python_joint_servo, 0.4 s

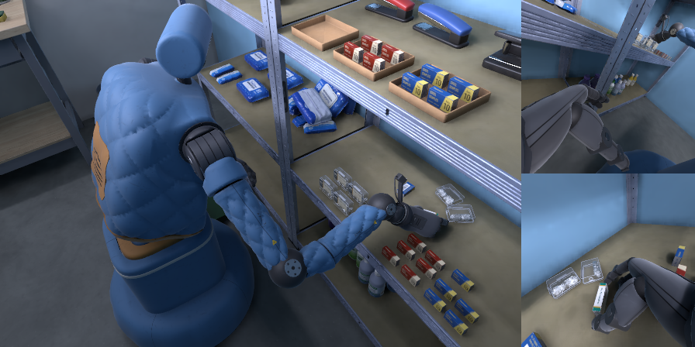R joints 32 52 -5 97 24 -52 101, 709 -512 516, 60 34 -72, 39 -91 -10, 44, tips 16 3 123, 27 82 125, 6 44 71, -13 41 63. L joints -2 28 -17 113 78 -47 -8, 348 82 379, -40 -75 -53, -91 40 11, 96, tips 17 13 122, 29 -106 124, 6 -107 125, -18 -107 121. Torso joints 10. Camera 39 -944 1421, 27 68 -69, 87 -47 -12
right.servo_j([0.567, 0.915, -0.085, 1.684, 0.418, -0.903, 1.771])
right.gripper.move(0.044)
right.move_thumb(0.016, 0.003, 0.123)
right.move_index(0.027, 0.082, 0.125)
right.move_middle(0.006, 0.044, 0.071)
right.move_ring(-0.013, 0.041, 0.063)
left.servo_j([-0.039, 0.486, -0.296, 1.974, 1.361, -0.825, -0.145])
left.gripper.move(0.096)
left.move_thumb(0.017, 0.013, 0.122)
left.move_index(0.029, -0.106, 0.124)
left.move_middle(0.006, -0.107, 0.125)
left.move_ring(-0.018, -0.107, 0.121)
torso.move(0.010)

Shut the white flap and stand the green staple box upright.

right.servo_j([0.565, 0.925, -0.077, 1.696, 0.429, -0.914, 1.770])
right.gripper.move(0.042)
right.move_thumb(0.017, 0.006, 0.123)
right.move_index(0.027, 0.086, 0.125)
right.move_middle(0.006, 0.044, 0.074)
right.move_ring(-0.013, 0.040, 0.067)
